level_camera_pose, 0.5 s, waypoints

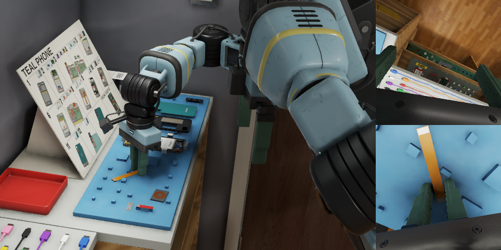R -71 720 1175, 1 100 0, -62 1 78, 19. L 129 409 784, 0 100 0, 10 0 -99, 110. Base. Camera 744, 3 45 89, 100 -7 0
R482680544501600500438501578019 L532602446500600500510500401110 B500500500

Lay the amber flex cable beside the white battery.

R482680544500600500438500578010
